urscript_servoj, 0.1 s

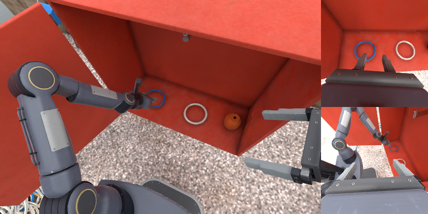R joints -31 0 -37 92 32 91 95, 372 -168 1240, 0 79 -62, 98 -12 -15, 110. L joints 26 49 14 109 21 -20 123, 559 254 816, 63 -9 -77, -11 -99 2, 46. Torso joints 532. Camera 210 -66 1604, 36 28 -89, 42 -90 -11
servoj([-0.5384, 0.0007, -0.6423, 1.6102, 0.5545, 1.5923, 1.6534]) # right
rq_move(0) # right
servoj([0.4592, 0.8587, 0.2372, 1.9071, 0.3662, -0.3505, 2.1488]) # left
rq_move(148) # left
set_torso([0.532])

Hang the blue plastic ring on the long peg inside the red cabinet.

servoj([-0.5382, 0.0008, -0.6425, 1.6101, 0.5548, 1.5932, 1.6531]) # right
servoj([0.4725, 1.0444, 0.2609, 1.7801, 0.3327, -0.4545, 2.1553]) # left
